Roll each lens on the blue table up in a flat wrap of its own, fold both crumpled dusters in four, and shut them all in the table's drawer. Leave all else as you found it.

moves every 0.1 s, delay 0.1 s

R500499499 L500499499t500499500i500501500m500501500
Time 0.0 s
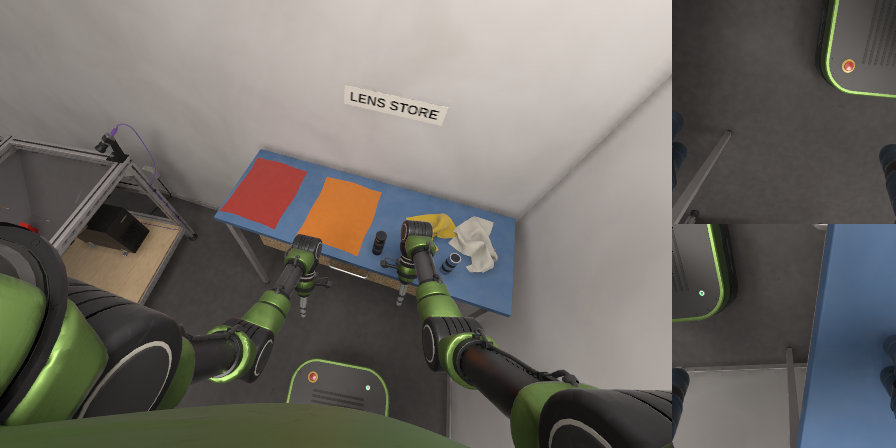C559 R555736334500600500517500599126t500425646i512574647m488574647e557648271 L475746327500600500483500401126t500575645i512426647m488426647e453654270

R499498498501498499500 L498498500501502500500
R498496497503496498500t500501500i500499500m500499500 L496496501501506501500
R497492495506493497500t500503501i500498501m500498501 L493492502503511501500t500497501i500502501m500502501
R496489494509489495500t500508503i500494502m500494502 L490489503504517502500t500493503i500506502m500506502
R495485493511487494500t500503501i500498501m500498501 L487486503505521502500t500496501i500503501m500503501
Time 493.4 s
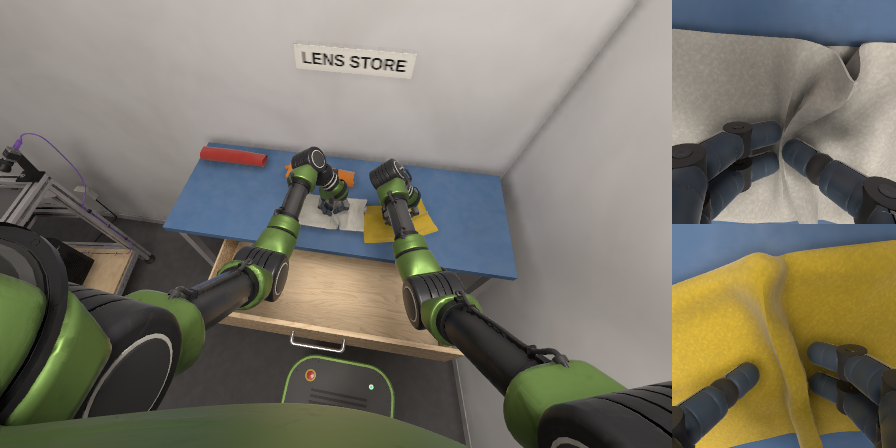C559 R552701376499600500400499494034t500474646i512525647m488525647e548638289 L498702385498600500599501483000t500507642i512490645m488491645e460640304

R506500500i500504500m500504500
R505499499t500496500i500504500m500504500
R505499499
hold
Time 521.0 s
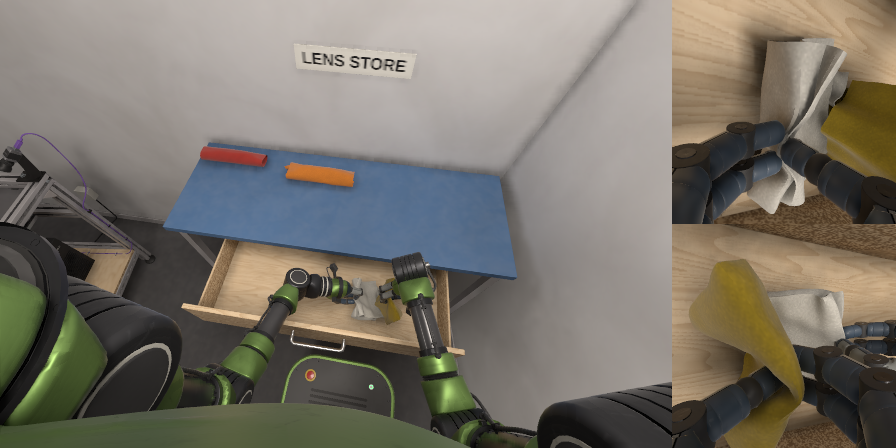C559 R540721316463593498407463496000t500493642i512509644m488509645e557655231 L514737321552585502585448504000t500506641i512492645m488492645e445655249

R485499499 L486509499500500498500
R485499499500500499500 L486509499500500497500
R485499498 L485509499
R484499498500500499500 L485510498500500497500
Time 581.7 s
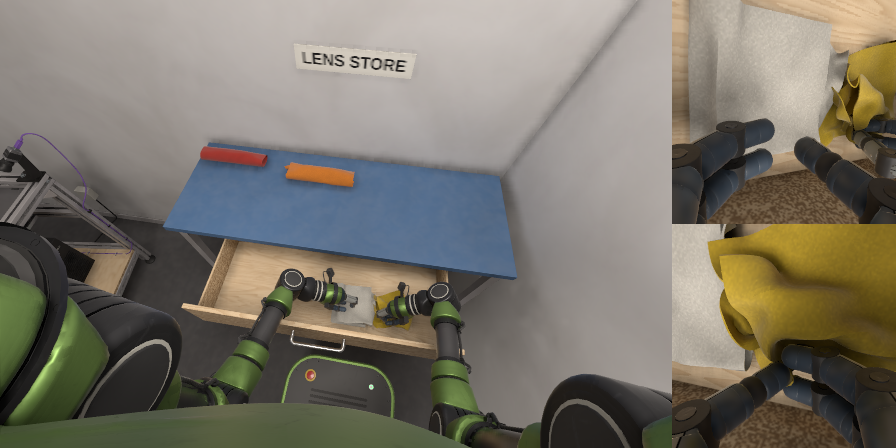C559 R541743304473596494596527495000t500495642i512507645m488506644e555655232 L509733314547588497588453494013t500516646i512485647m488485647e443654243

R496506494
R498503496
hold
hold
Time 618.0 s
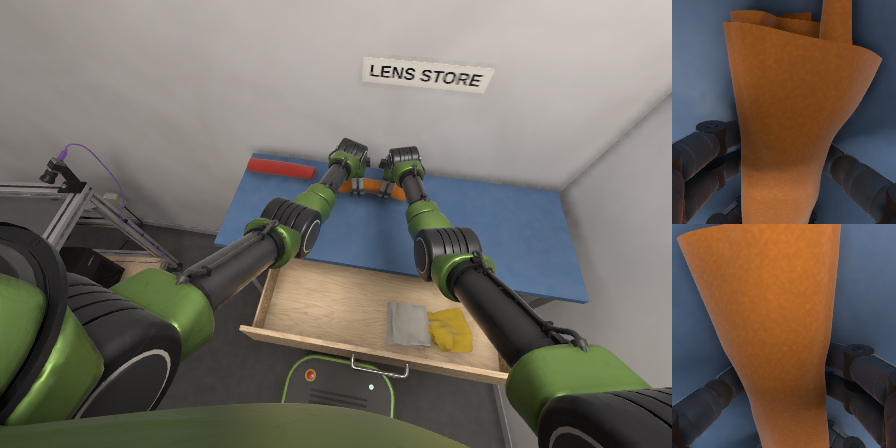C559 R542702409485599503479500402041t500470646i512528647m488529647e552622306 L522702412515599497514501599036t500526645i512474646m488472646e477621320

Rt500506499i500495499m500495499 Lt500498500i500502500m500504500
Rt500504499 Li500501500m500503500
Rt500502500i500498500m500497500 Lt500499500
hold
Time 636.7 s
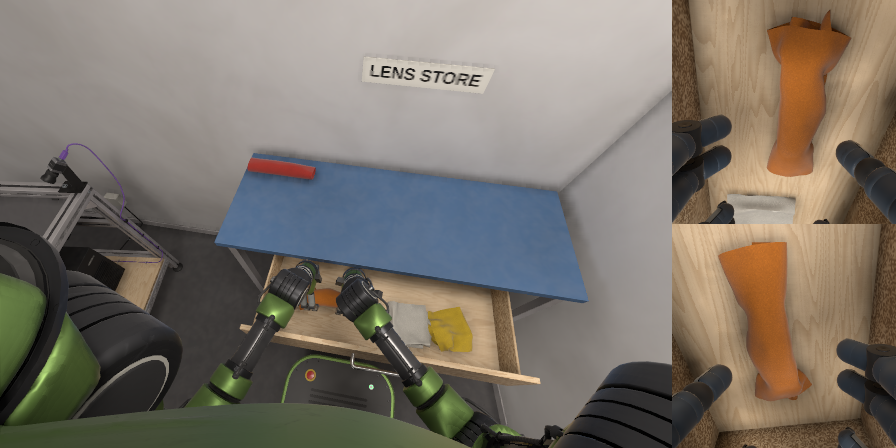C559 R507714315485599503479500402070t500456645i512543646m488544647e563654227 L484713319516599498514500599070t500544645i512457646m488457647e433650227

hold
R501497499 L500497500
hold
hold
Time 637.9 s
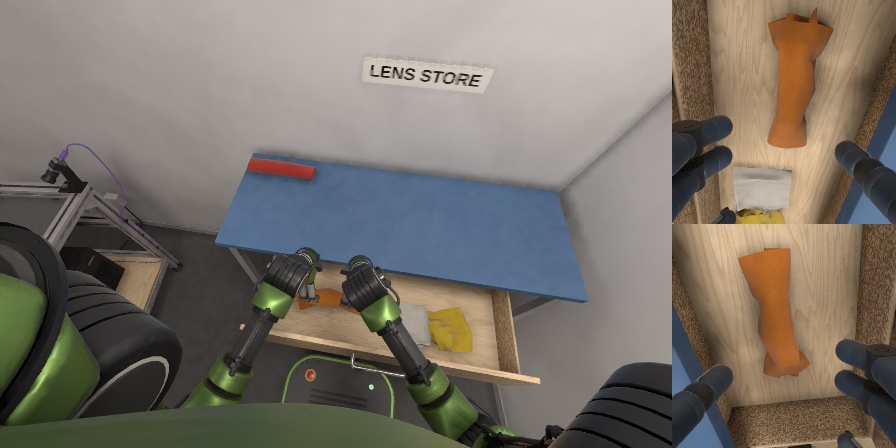C559 R510695318484599503479500402068t500456645i512543646m488542646e562655227 L486695322515599498514500599069t500544645i512458646m488457647e433650229

R520449531503500499500 L517449531503499500500
R522455538504500499500 L519455539504499499500
R523460544504501499500 L521460544504499499500
R524466548504501499500 L522466548504500499500
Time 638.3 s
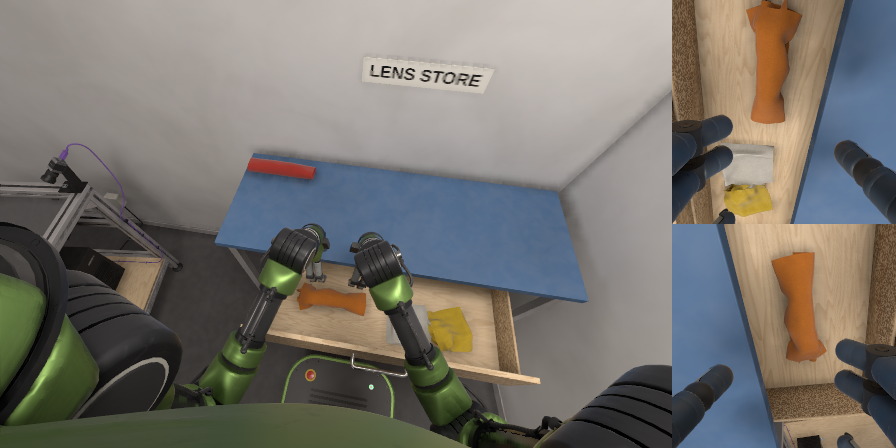C559 R516680327485599507479503402068t500456645i512543646m488542646e558655233 L491680331516599501513497599069t500543645i512458646m488458647e439654240

R525471551504501499500 L523471551504500500500
R525477553 L524477554504500500500
R525482555503500499500 L524481556
R525485557 L524485557
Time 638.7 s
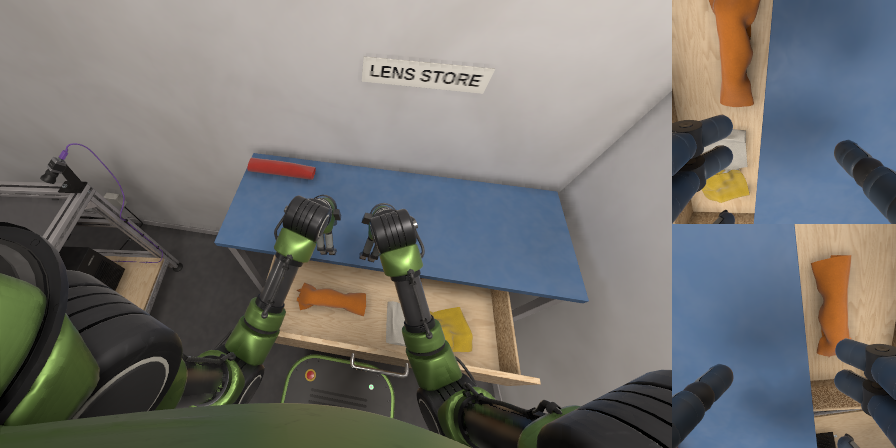C559 R524671343486598510478507403068t500456645i512543646m488542646e553655244 L498671347516599505513493599068t500543645i512458646m488458647e448655257

R524487558 L523487558
R524489559 L523489559
R523491559 L522491559
R523492559 L522492559
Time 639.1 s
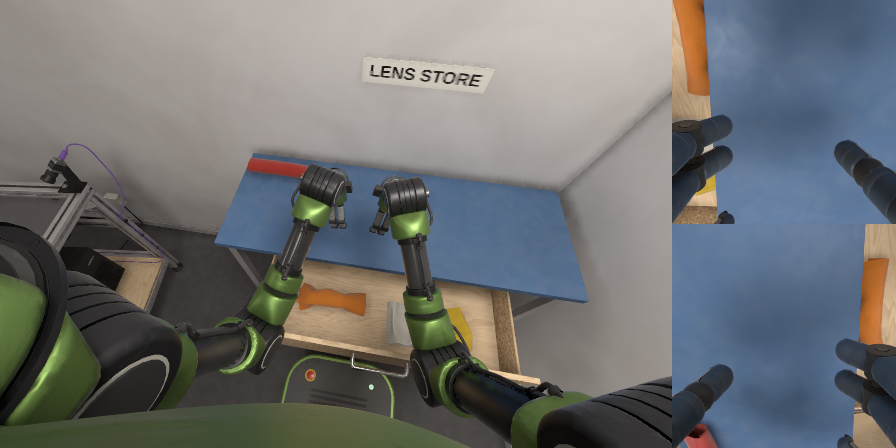C559 R531668361486598511478508403068t500456645i512543646m488542646e551652259 L505668365516599505513492599068t500543645i512458646m488458647e457653274

R521494558 L521494557
R518495548 L518495549
R513497537 L513497537
R508498521 L507498522
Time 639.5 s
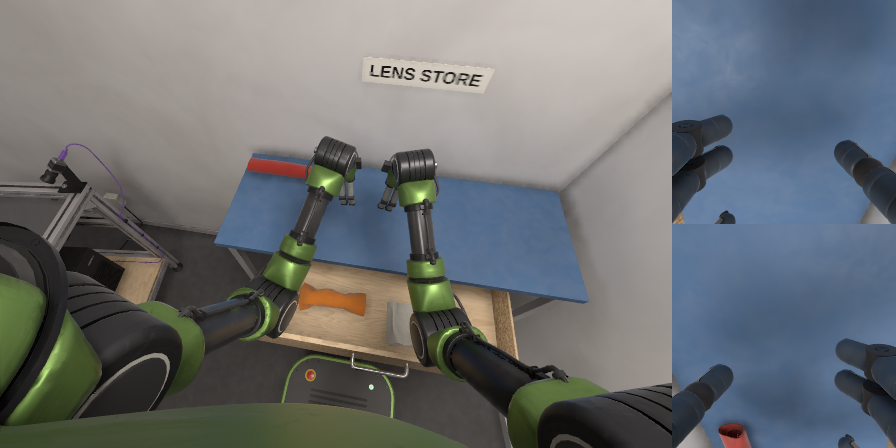C559 R537666378486598511478508403068t500456645i512543646m488542646e551647274 L512666382516599505513493599068t500543645i512458646m488458647e464647289

R504498510
hold
hold
hold
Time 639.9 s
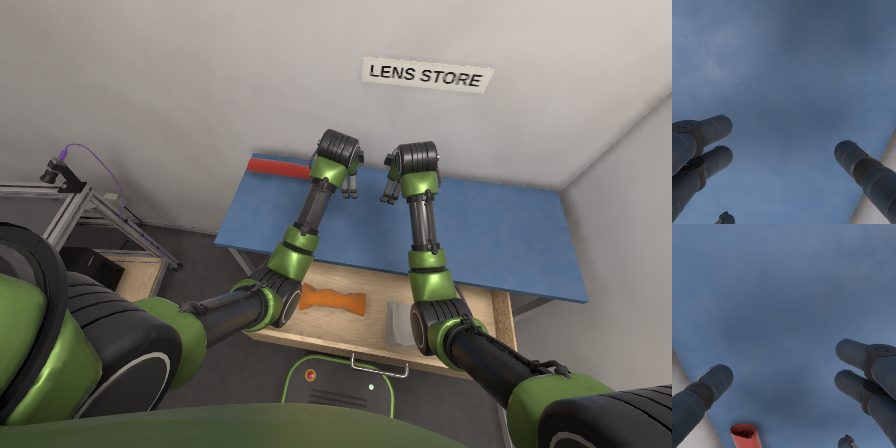C559 R539666382486598512478508403068t500456645i512543646m488542646e551645279 L513666387516598506513492599068t500543645i512458646m488458647e466644294

hold
R500502499 L500502499
R500508499e500508502 L500508499e500508501
R499517498e500517501 L500517499e500517501
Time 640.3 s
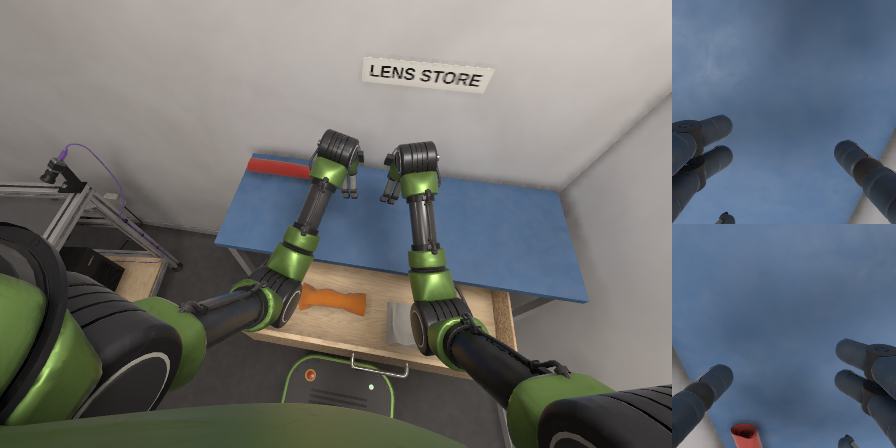C559 R539666382486598512478508403068t500456645i512543646m488542646e551645278 L513666387516598506513492599068t500543645i512458646m488458647e466644293

R499527498e500525501 L500527499e500525501
R499533499e500529500 L500533499e500529500
R500534499e500529500 L500534499e500530500
R500531499e500529501 L500531499e500529500
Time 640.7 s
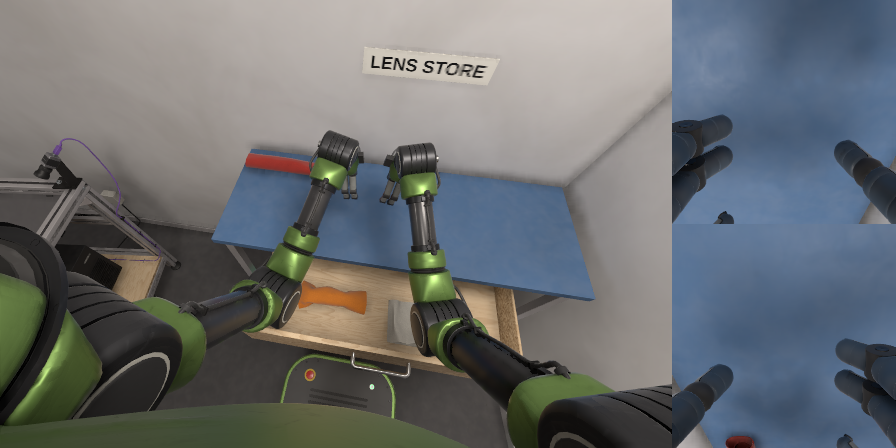C559 R539667382486598512478508403068t500456645i512543646m488542646e551644278 L513667387516598506513492599068t500543645i512458646m488458647e466643293

R500526499e500528502 L500526499e501528502
R500519499e500525504 L500519499e501526503
hold
hold
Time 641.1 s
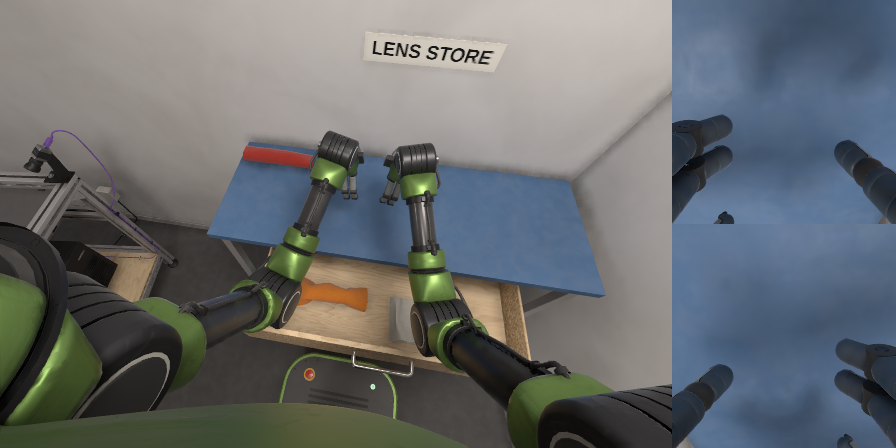C559 R539667382486598512478508403068t500456645i512543646m488542646e551644278 L513667387516598506513492599068t500543645i512458646m488458647e466644293

hold
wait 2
B500504500
B500513500
B501525500
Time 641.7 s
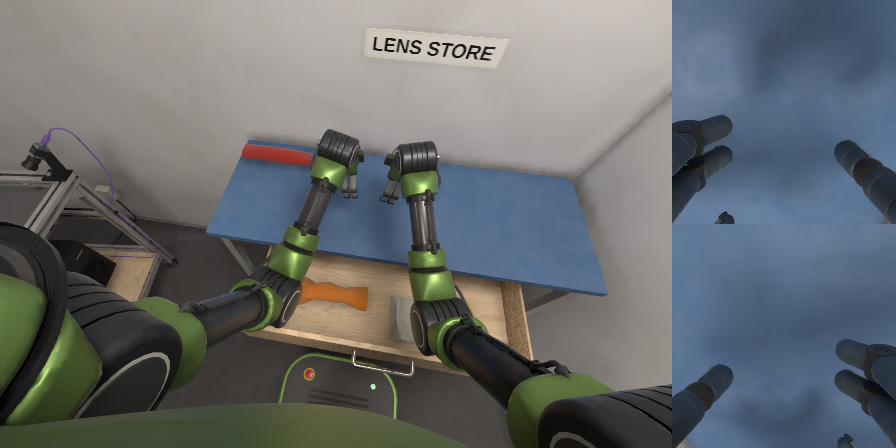C559 R539666382486598512478508403068t500456645i512543646m488542646e551645279 L513666387516598506513492599068t500543645i512458646m488458647e466644294

B501537500
B502547500
B502556500
B502562500
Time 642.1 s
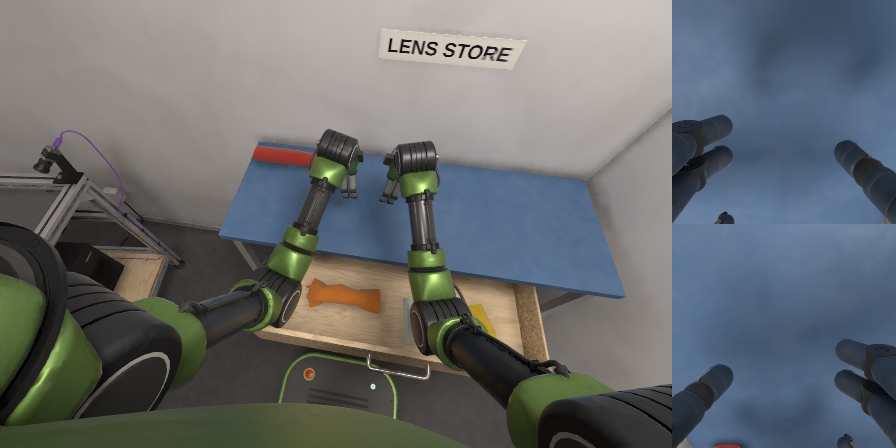C559 R538666382486598512478508403068t500456645i512543646m488542646e550645279 L512666387516599506513492599068t500543645i512458646m488458647e465645294

R500500499 B502567500
B502570500
B502571500
B502569500
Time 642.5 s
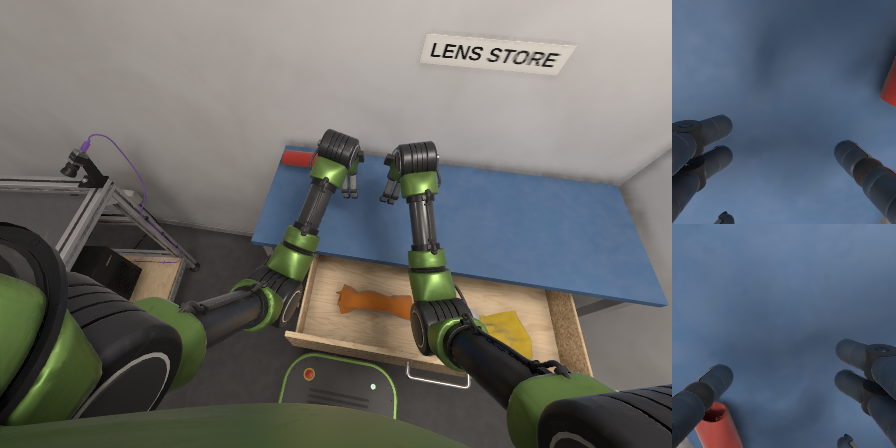C559 R539666382486598512478508403068t500456645i512543646m488542646e551645279 L513666387516598506513492599068t500543645i512458646m488458647e466644294

B502566500
B502561500
B502554500
B502545500
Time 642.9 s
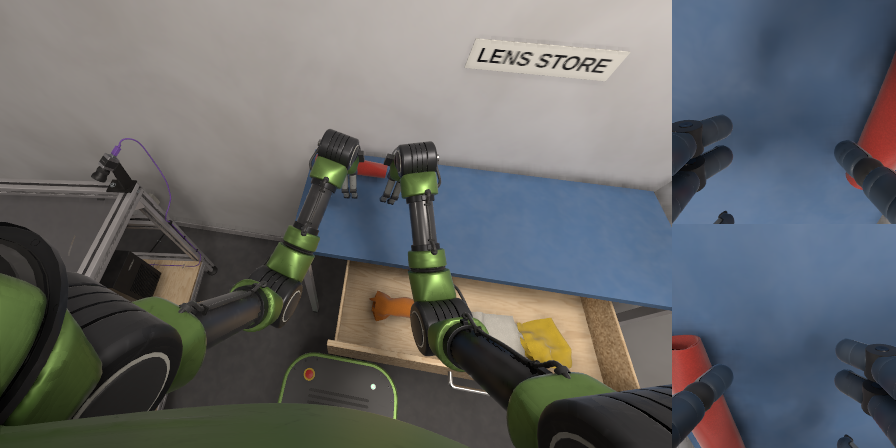C559 R539666382486598512478508403068t500456645i512543646m488542646e552645278 L513666387517598506513492599068t500543645i512458646m488458647e467644293

B501535500
B500524500
B500512500
hold
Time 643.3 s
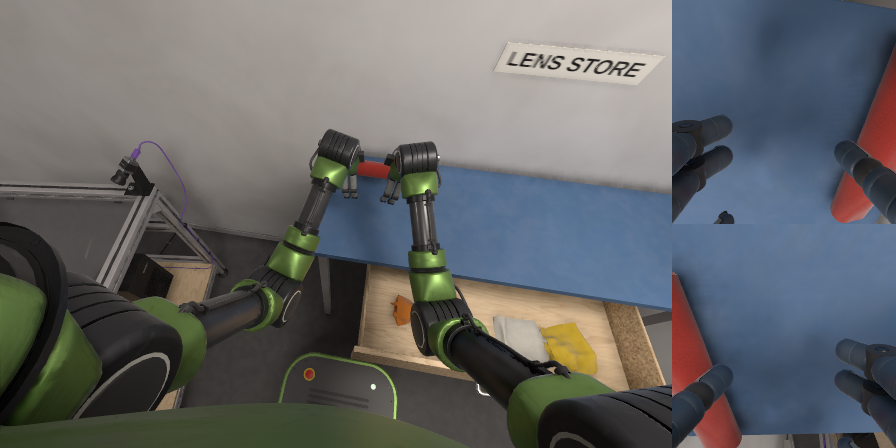C559 R540666382486598512478508403068t500456645i512543646m488542646e553645278 L514666386517598506513492599068t500543645i512458646m488458647e468644293

hold
hold
hold
hold
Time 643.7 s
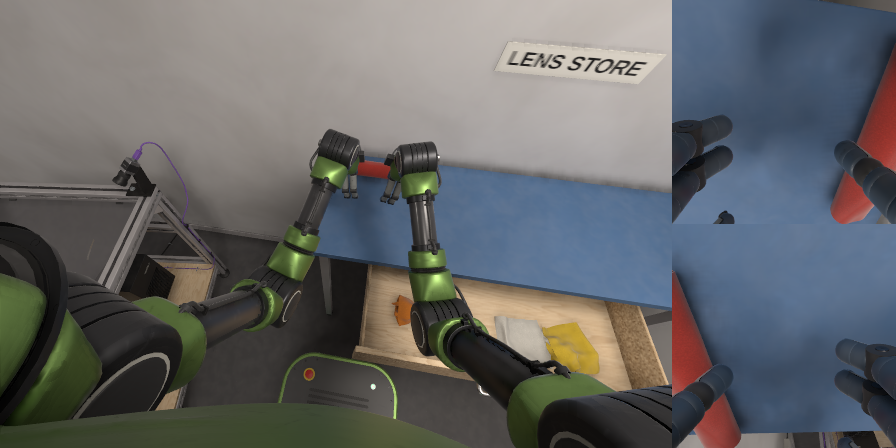C559 R539666382486598512478508403068t500456645i512543646m488542646e551645279 L513666387516598506513492599068t500543645i512458646m488458647e466644294

hold
hold
hold
R501499505 L502499505
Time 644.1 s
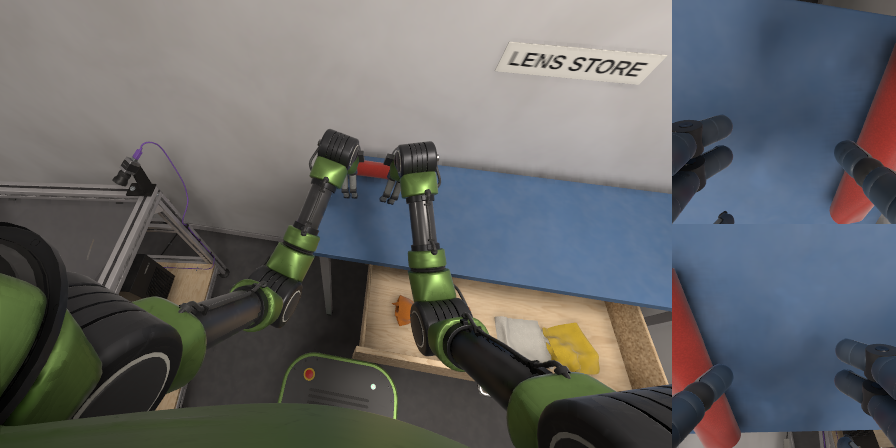C559 R539666382486598512478508403068t500456645i512543646m488542646e552645278 L513666387517598506513492599068t500543645i512458646m488458647e467644294

R500499513 L502499513
R499500524499500501500 L504500524499500499500
R499500533 L506500532498500499500
R499501539498500501500 L507501537
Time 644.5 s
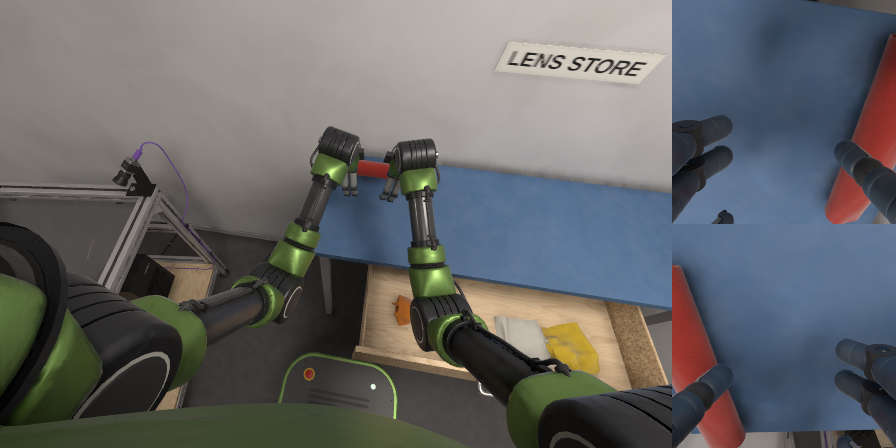C559 R539666386486598511478508403068t500456645i512543646m488542646e551643282 L513666390517598506513492599068t500543645i512458646m488458647e467643297

R500501541 L508501539498500499500
R500502542499500501500 L508502539
R500503541499500501500t500501500 L509504539498500499500t500499500i500501500
R500507540498499502500i500499500 L510508538498500500500m500501500
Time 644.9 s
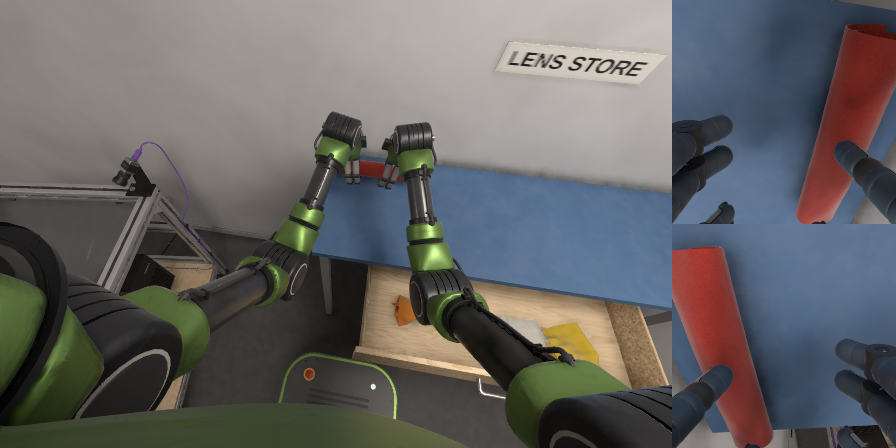C559 R539667398485598509478506403068t500456645i512543646m488542646e551636292 L516667402517598503513495599068t500543645i512458646m488458647e470636306

R499511537497499501500 L510511536497500500500
R500513530497499501500 L508512529
R499511522 L506511521498500500500
R500507512 L503507511
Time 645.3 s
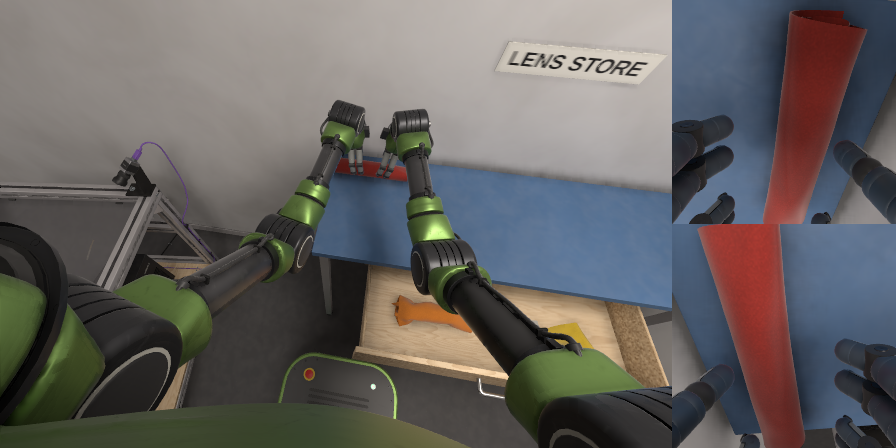C559 R538670410483598505479502402067t500457645i512542646m488542646e551626303 L519670413517598499513498599067t500543645i512458646m488458647e474626316

hold
hold
hold
hold
